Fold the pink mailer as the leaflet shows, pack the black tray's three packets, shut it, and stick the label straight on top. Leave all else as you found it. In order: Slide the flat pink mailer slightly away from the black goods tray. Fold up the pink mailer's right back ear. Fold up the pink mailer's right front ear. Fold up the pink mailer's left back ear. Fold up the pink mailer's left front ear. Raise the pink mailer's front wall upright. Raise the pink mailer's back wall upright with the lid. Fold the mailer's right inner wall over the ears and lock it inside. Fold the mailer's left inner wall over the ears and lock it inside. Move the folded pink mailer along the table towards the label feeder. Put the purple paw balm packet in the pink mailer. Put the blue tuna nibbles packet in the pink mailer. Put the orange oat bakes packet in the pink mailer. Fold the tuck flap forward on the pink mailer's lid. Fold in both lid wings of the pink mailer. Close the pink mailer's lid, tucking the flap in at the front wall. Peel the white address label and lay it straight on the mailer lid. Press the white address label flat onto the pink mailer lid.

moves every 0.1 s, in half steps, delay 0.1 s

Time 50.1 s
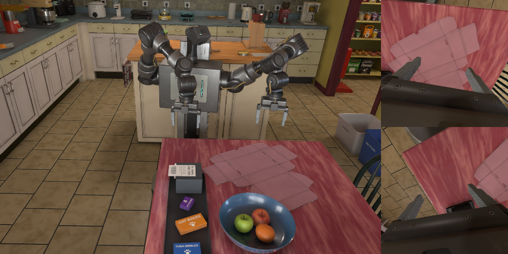C529 R497668557500600500599500484110e454570603 L598660554500600500599500484110e629579607

hold
R500496500 L500496500
R500488500e500488500 L500488500e500488500
R500474500e500474500 L500474500e500474500
R498462501e499460498 L498462501e500460500
R498452501e498454501 L498452501e500454500
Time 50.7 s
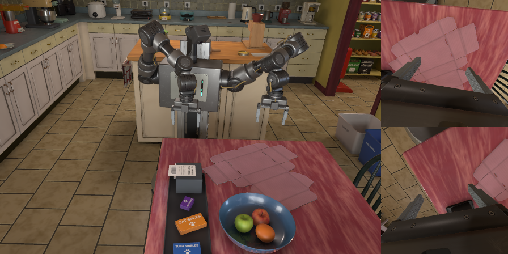C529 R497666557500600500599500484110e454568603 L598658554500600500599500484110e629577607

R500442500e499448505 L498442501e498448504
R500446500e500450504 L500444500e497450502
R500448500e499452503 L500446500e497450502
R498456501e499456498 L500456500e500456500
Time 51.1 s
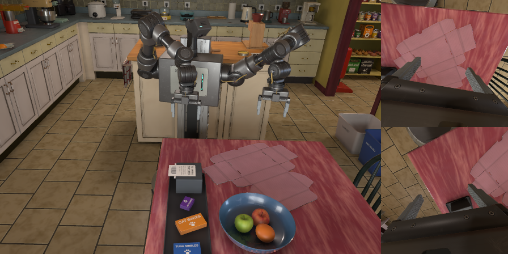C529 R497655557500600500599500484110e454558603 L598648554500600500599500484110e629568608

R500454500e500454500 L500456500e500456500
R500456500e500454500 L500456500e500456500
R500456500e500456500 L500456500e500456500
R500456500e500456500 L500454500e500456500
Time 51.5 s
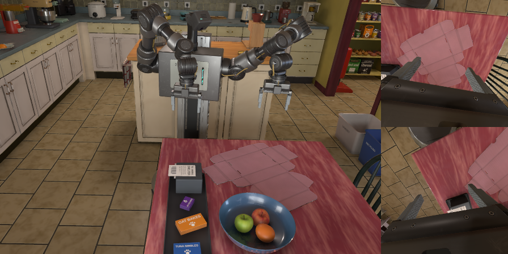C529 R497645557500600500599500484110e454547603 L598638554500600500599500484110e629556608

R500458500e499456498 L498458501e502456499
R500454500e500454500 L498454501e500454500
R500454500e500454500 L500454500e500454500
R498454501e500454500 L500452500e500454500
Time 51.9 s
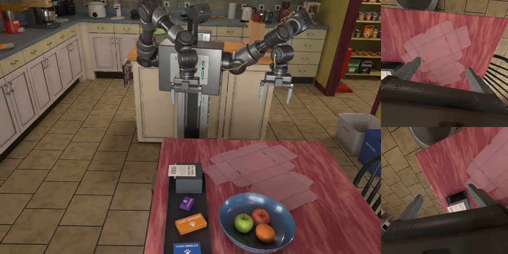C529 R497638557500600500599500484110e454541603 L598630554500600500599500484110e629550608

R498454501e500454500 L500454500e500454500
R498456501e500454500 L500456500e500454500
R500458500e499456498 L500458500e502456499
R500464500e501458495 L500464500e503460498
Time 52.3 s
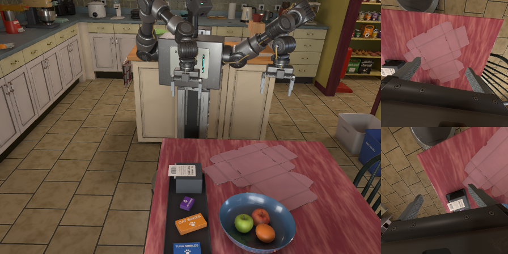C529 R497629557500600500599500484110e454532603 L598621554500600500599500484110e629541608

R500472500e501466495 L500474500e504468495
L500488500
hold
hold
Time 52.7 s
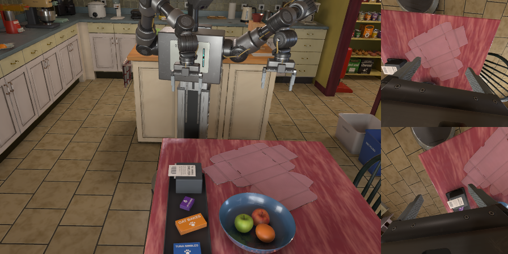C529 R497624557500600500599500484110e454525602 L598616554500600500599500484110e629535607

hold
hold
hold
B500500502
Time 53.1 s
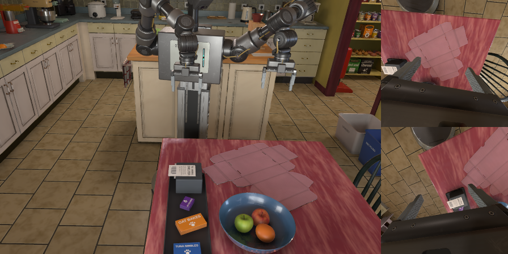C529 R497623557500600500599500484110e454525603 L598616554500600500599500484110e629535607

B500500510
B500500524
R503498501 L502500503 B500500538
B500500550
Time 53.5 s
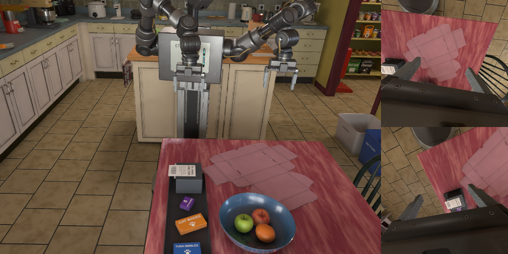C529 R501624557500600500599500488110e456525601 L602616558500600500599500488110e631535611

R506498503 L505500504 B500500560
B500500570
R501500502 L501498502 B500500575
B500500579
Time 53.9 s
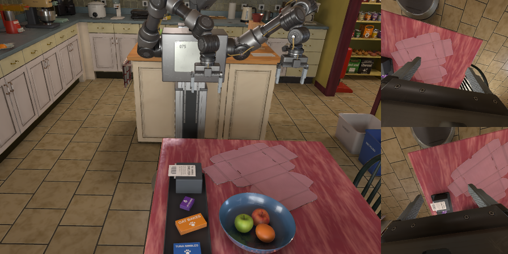C529 R522623558500600500600500506110e468525594 L621616577500600500600500506110e639535632

B500500582
B500500580
B500500576
B500500572
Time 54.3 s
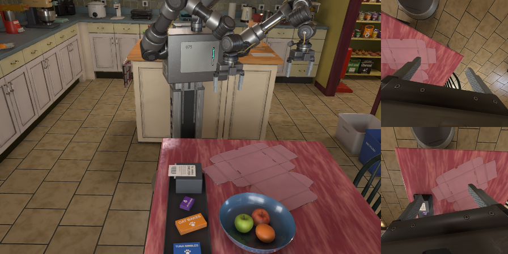C529 R547623565500600500596500529110e486525588 L640616606500600500596500529110e645535664

B500500565
B500500555
B500500542
B500500530
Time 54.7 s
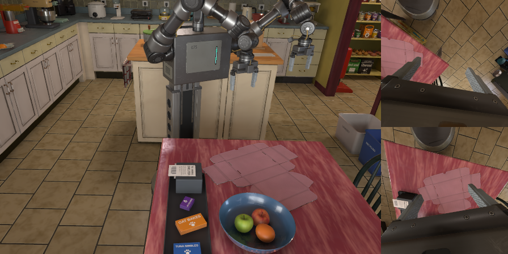C529 R565623575500600500589500545110e502525586 L649616631500600500589500545110e644535690

R496500498 L497498495 B500500517
R495500496
L497500495
hold
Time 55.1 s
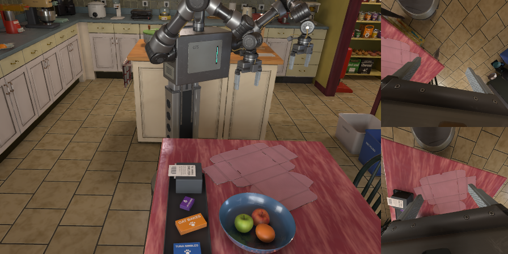C529 R569623577500600500587500549110e507525586 L650616636500600500587500549110e642535698

hold
hold
hold
hold
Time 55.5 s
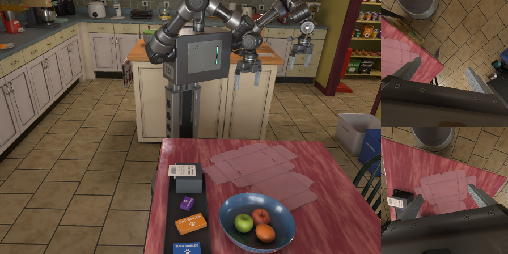C529 R569623577500600500587500549110e507525586 L650616636500600500587500549110e642535698

L501500502
L506498506498500501500
L514498513496498500500
L520500518492498502500e501508534
L524502525492498502500e499510542
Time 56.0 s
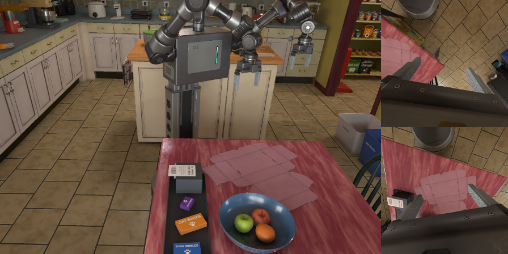C529 R569623577500600500587500549110e507525586 L652615637500600499587501549110e643536700

L526502529489498502500e500514548
L530506531488498503500e504522555
L532510535486500504500e506528561
L534516538484500505500e506538566
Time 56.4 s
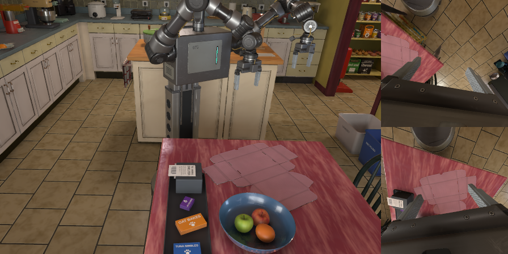C529 R569623577500600500587500549110e507525586 L657616642498600492586506550110e643538709

L531522537482502506500e505544569
L530528536482502506500e507552568
L525536532481504507500e510560564
L521544525479506508500e510570561
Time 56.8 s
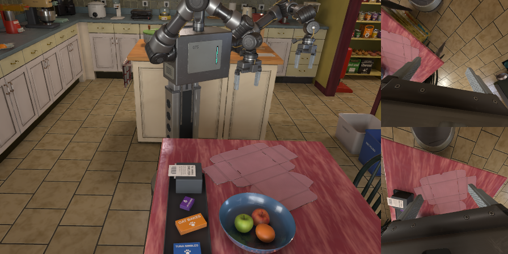C529 R569623577500600500587500549110e507525586 L663620650494598480587515548110e644547722

L516552516477510509500e512578556
L510560506476514507500
L503562494476516507500
L493566481476520507500e520592523
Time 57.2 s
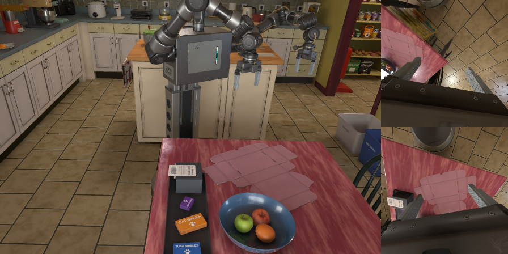C529 R569623577500600500587500549110e507525586 L666630653487593466588526539110e646562733

L487568466475522505500e523594507
L478568450476526502500e526598494
L472564440476530502500e527590479
L466558430477534500500e529584462
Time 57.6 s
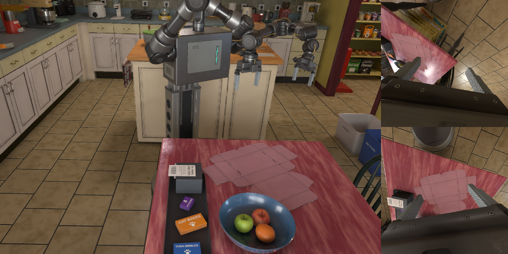C529 R569623577500600500587500549110e507525586 L664643647478586453592535520110e651580736

L460550419477536497500e530572452
L456542412478536494500e527564443
Re501500502 L451536408479538492500e528552433
L450528411480540489500e528540428
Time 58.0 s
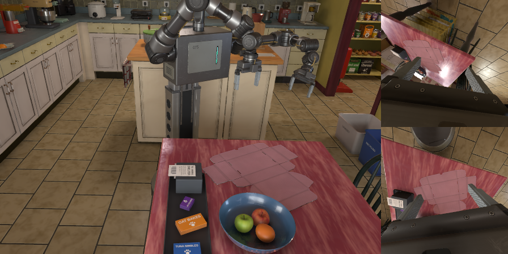C529 R569623577500600500587500549110e507525586 L657654632467578447594534492110e657595727

L451518408482542485500e526524418
L449514412483542482500e523514417
L454508418486540480500e520500414
L459502426487538478500e515490419
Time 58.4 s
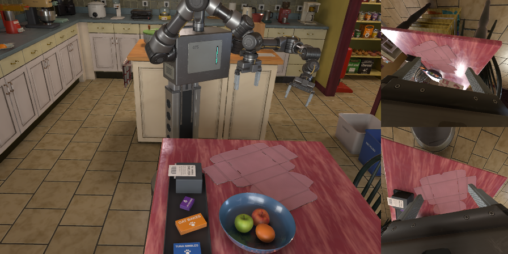C529 R569624577500600500587500549110e507525586 L648658614459575448590523463110e662601711

L463498433487536478500e514478425
L469496444489534477500e509474432
L475492450491532477500e506470434
L481490456491528477500e502466443
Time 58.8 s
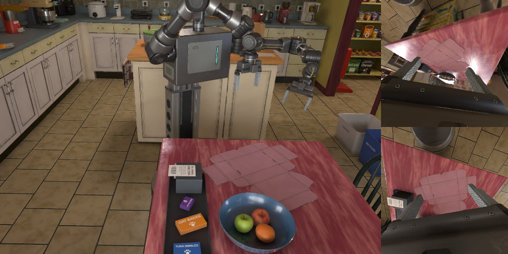C529 R569624577500600500587500549110e507526586 L641659601458577452580506440110e665598697

L488492463494524478500e501464451
L493490467494522478500e501464458
L496488473495520480500e498466462
L497492479496518481500e497472467
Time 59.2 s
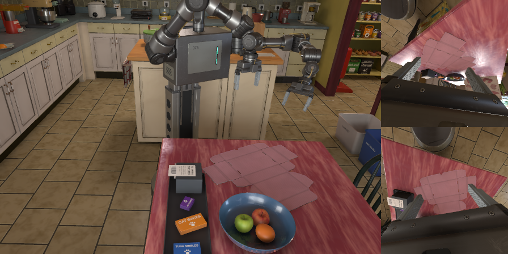C529 R569623577500600500587500549110e507525586 L638656593462581456567492427110e665591686

L500492484498514485500e497476474
L502492487498510489500e496476481
L502494492498506492500e497482490
hold
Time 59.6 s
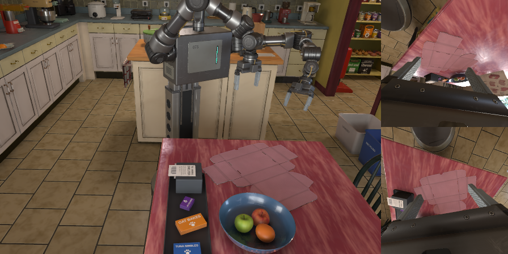C529 R569624577500600500587500549110e507525586 L638655589466584458558483420110e664585680

L499498498499502498500
hold
hold
hold
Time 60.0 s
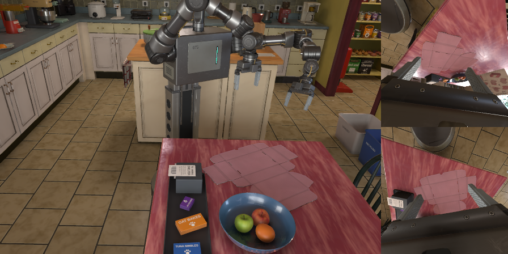C529 R569623577500600500587500549110e507525586 L638655589467584458556482419110e664585680

R500500500500524500500 L496514486504500495460
R500500500500550500500 L495526471507500492460
R499500498500576500500 L493536460507500489460
R498500497500592500500 L496536458507500489460
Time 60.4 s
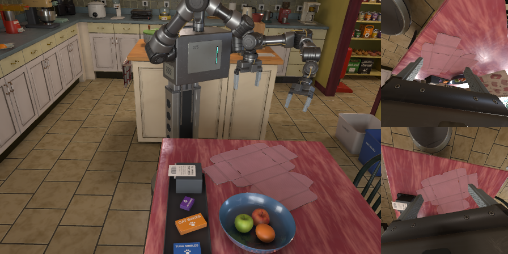C529 R569623577500600500594500535110e507526585 L638657587469586460556482419093e664585675

R499500498500608500500 L496536461508502490460
R499500503500616500500 L494534462507502489460
R499500503500620500500 L494534462507500489460
R500500500500620500500 L494534462507500489465
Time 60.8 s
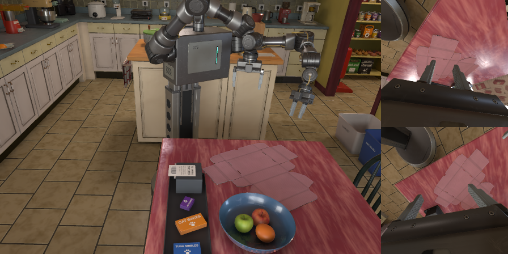C529 R569623577500600500595500468110e506529580 L637664578475590465554483417035e661585663

R499500498500622500500 L496534461507500489500
R500500500500622500500 L494534462507500489500
R500500500500622500500 L493534460507500489500
R500500500500620500500e503518482 L494534462508502490500
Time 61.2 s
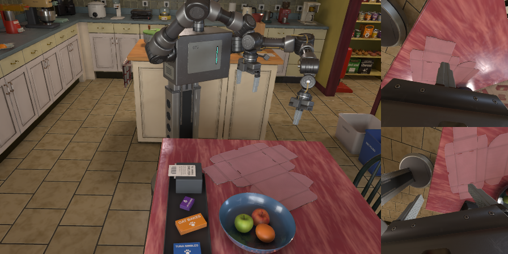C529 R569623577500600500540500409110e506533574 L636671571481593470552483417000e657587651

R498500501500620500500 L496534461508502490500
R498500501500622500500 L494536462507500489500
R498500501500616500500 L494534462507500489500
R500500500500606500500 L494532462507500489500
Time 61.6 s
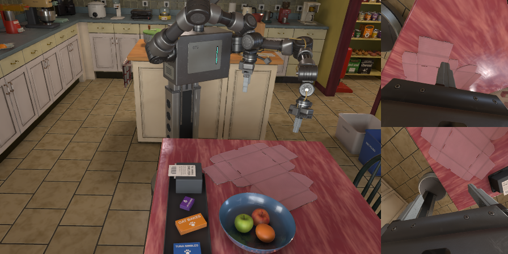C529 R569623577500600500461500408110e507537569 L635678563487596475551485415000e651589638

R500500500500588500500 L496532461507502489500
R500502496500572500460 L496534461507502489500e450512439
R491522468500556500460 L494534462507500489500e446512439
R482544441499548498460 L493534460507500489500
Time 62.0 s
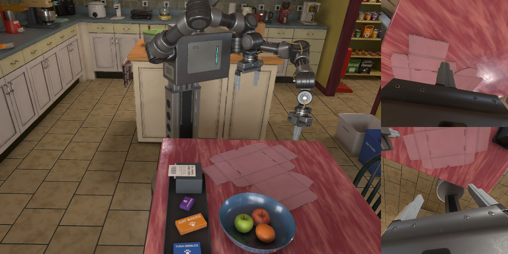C529 R569624576500600500415500448110e507541566 L634684556494598480549486414000e643592626

R474560420499542498460 L495534459507500489500
R474562416499542498460 L495536459509502488500
R476560415499542498460 L496534461509500488500
R476560419498542497460 L496532465507500489500
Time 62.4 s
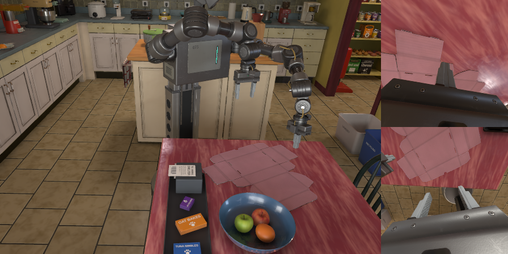C529 R565634563501600500403501476058e504549557 L634691548501599486548487413000e631596614

R477560421498540497460e478544462 L496518477
R475560417496542498470e478542466 L497508490
R478558418497542499500
R479558420499542498500
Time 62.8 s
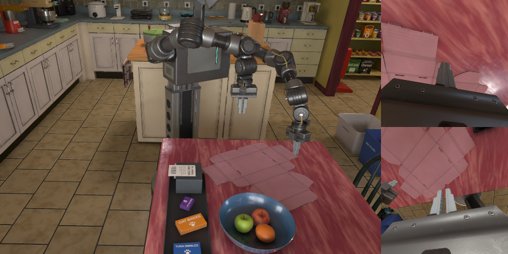C529 R560645547503600498400503505001e499558549 L633695543506599489547488413000e620602607

R476558419498540497500
R474560416498540497500
R474560416498542497500
R476560419498542497500
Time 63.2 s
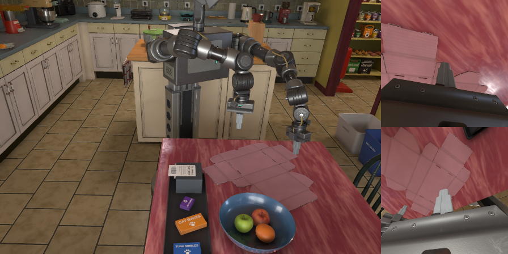C529 R556657531503600496405504532000e496568543 L633696543506599489547488413000e620602607

R477560421496542498500
R478562423496542498500
R479566424498542497500
R481570432498540497500
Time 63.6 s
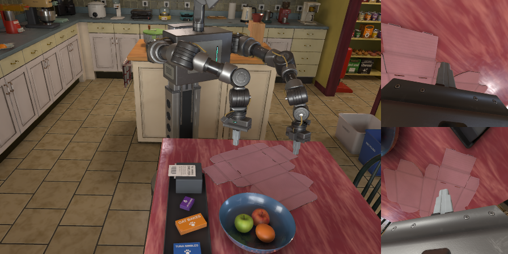C529 R552669515504600494418506558000e495579539 L633695543506599489547488413000e620602607

R486576444498540497500
R491582452498542497500
R493586460500542496500
R494584466500538496500
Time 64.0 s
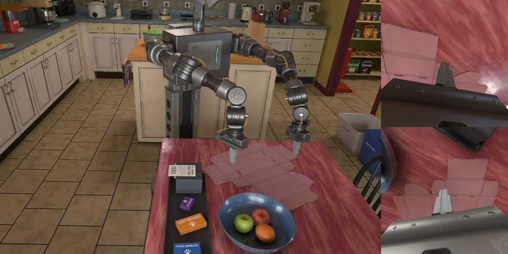C529 R549684503504600493438508578000e497592539 L633695543506599489547488413000e620602607

R497556479498526497500
R498524492
hold
hold
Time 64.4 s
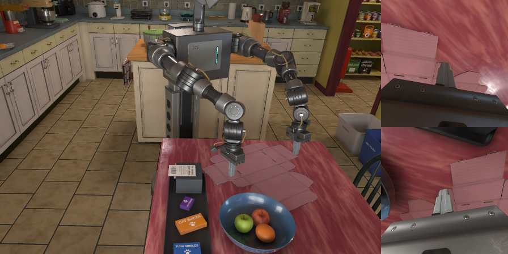C529 R548696498504600492454509588000e500603541 L633696543506599489547488413000e620602607

hold
hold
R503540501 L499540498
R503576501 L497576499500502500500
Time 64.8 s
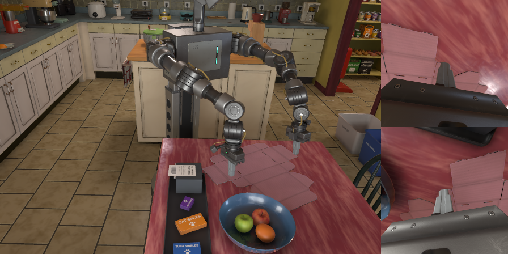C529 R548696498505600491454510588000e500603540 L633696543506599489547488413000e620602607

R502578503 L496580500
R503546501 L499546498
R501516502500500500500 L498516501
hold
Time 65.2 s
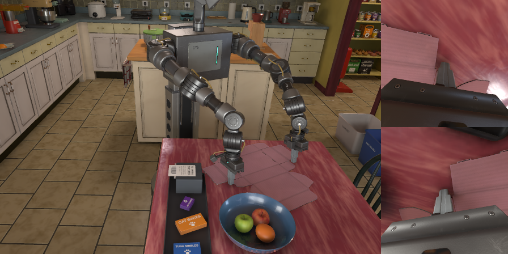C529 R548708498504600492454509588000e504613544 L633708543506599490546488412000e615612606

hold
hold
R503504505 L494504501
R505504509 L489504502
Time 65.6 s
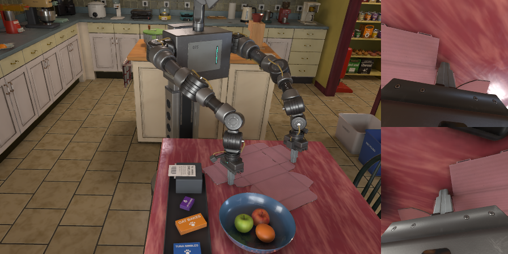C529 R548708499504600491454510588000e505613545 L632708543506599489546487412000e616612606

R507504512 L485504502500500500500
R507504517 L482502501
R505504520503500501500 L484504505501500502500
R499504522506500503500 L488504512505500504500
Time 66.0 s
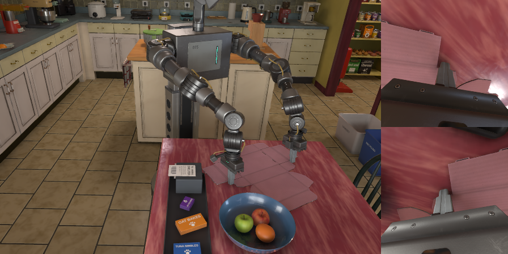C529 R549708500504600491454510588000e504613544 L631708543507599489546487412000e616611606

R495504526512500505500 L485504518510502506500
R491506533515500505500 L484504523514504508500
R488506539512502505500e490490492 L481504527514504508500
R487504545508502502500 L480504530514502508500
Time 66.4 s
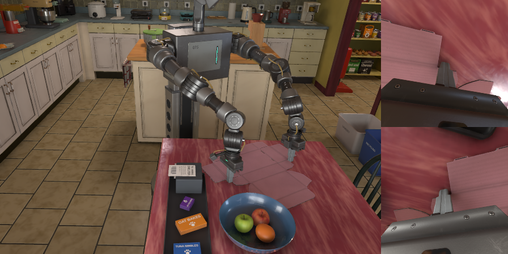C529 R547708504501600497454503589000e504612544 L629708547504600495546494411000e615611605

R485504546505502501500 L480504530508502507500
R486504540 L481504527505504504500
R493502532502502499500 L483502522
R496502525 L486502515
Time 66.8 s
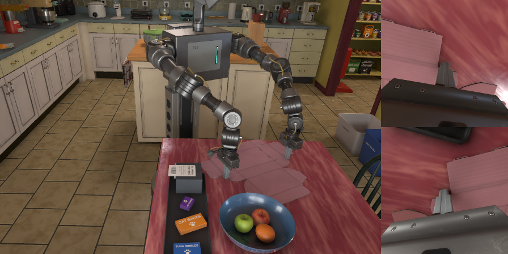C529 R544708511499600499456500590000e499609540 L627708552501600500545499411000e618610607

L491502508
R502502508
R498498497 L502498499
R494486490 L510490497
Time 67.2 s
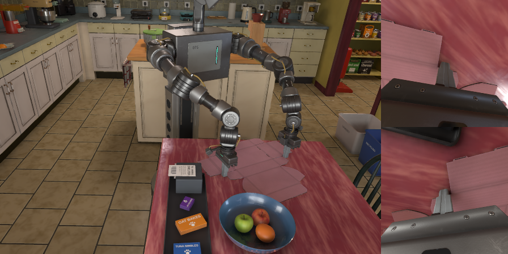C529 R543708513499600499456500590000e496609539 L626708554501600500544500410000e620609608

R494450485 L514462496
R495416487500502500500 L511432498500500500540
R497410490500512500500 L492416502500500500540
R493430492500524500500 L473420509500500500540e522434510
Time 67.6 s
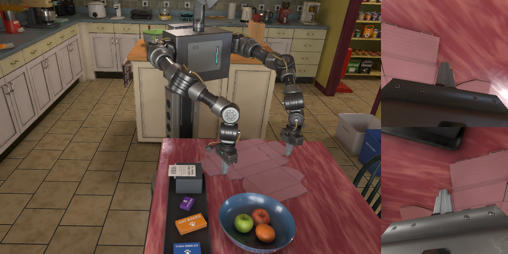C529 R542697511500600500457500590000e492600537 L628700553501600500544500410002e623601609

R495464491502534499500 L442446515500500500540
R496488489502538499500 L421474523500500500540
R497500490500540500500 L405494528501500502540
R497500490500540500500 L403496529501500502534
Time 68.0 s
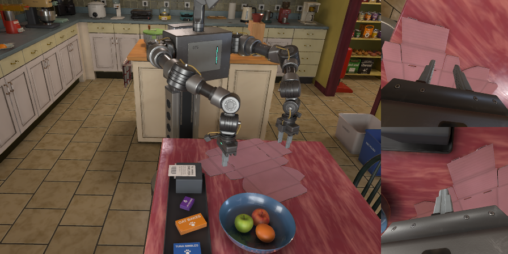C529 R541691509500600500475500597000e491598536 L618690556501600500544500410052e626595611

R498500492500542500500 L402496530
R495500491500538500500 L408496526
R497500495500524500500 L440498516
R498500497500510500500 L475500508
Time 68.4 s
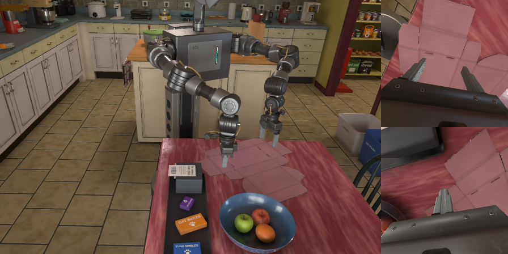C529 R540691508500600500502500600000e491600536 L599690561500600500544500410086e625595610

hold
hold
R501500502
hold
